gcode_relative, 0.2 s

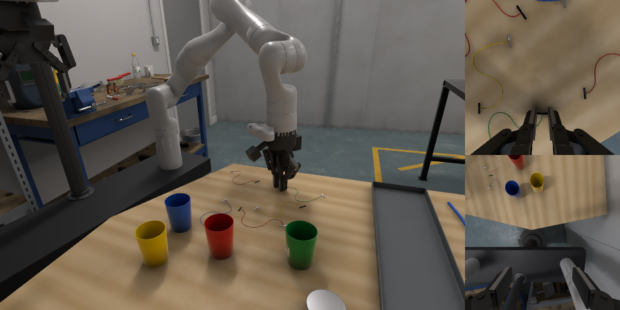R 299 -160 1161, 0 0 -100, 0 -100 0, 85. L 611 213 875, 0 0 -100, -89 46 0, 17. Camera 887 -383 1241, -53 74 -40, 83 56 -5

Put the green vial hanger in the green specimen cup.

T2 G91 G1 X0.0 Y0.0 Z0.0 A0.0 B0.0 C0.0 S0.0
